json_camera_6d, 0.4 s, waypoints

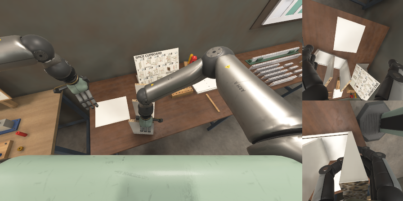R -32 169 719, -3 58 81, -6 81 -58, 9, tips 0 -14 143, 23 12 146, 0 13 146, -23 13 147. L -356 -44 619, -8 33 94, -44 -86 26, 126, tips 0 96 130, 23 -94 133, 0 -95 133, -23 -95 133. Base. Head 0 57. Camera 855, 0 -54 -84
{"right": {"position": [-0.032, 0.169, 0.719], "rotation": [0.998, 0.067, -0.014, -0.062, 0.813, -0.579], "gripper": 0.009, "thumb": [0.000, -0.014, 0.143], "index": [0.023, 0.012, 0.146], "middle": [0.000, 0.013, 0.146], "ring": [-0.023, 0.013, 0.147]}, "left": {"position": [-0.356, -0.044, 0.619], "rotation": [-0.895, 0.392, -0.212, -0.439, -0.860, 0.260], "gripper": 0.126, "thumb": [0.000, 0.096, 0.130], "index": [0.023, -0.094, 0.133], "middle": [0.000, -0.095, 0.133], "ring": [-0.023, -0.095, 0.133]}, "base": [0.000, 0.000, 0.000], "head": [0.001, 1.000]}

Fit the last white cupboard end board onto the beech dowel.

{"right": {"position": [-0.032, 0.175, 0.726], "rotation": [0.998, 0.066, -0.016, -0.063, 0.812, -0.580], "gripper": 0.000, "thumb": [0.000, 0.006, 0.133], "index": [0.023, 0.001, 0.142], "middle": [0.000, 0.001, 0.142], "ring": [-0.023, 0.001, 0.142]}, "left": {"position": [-0.356, -0.044, 0.619], "rotation": [-0.895, 0.392, -0.212, -0.439, -0.860, 0.261], "gripper": 0.126, "thumb": [0.000, 0.096, 0.130], "index": [0.023, -0.095, 0.133], "middle": [0.000, -0.095, 0.133], "ring": [-0.023, -0.095, 0.132]}, "base": [0.000, 0.000, 0.000], "head": [0.001, 1.001]}
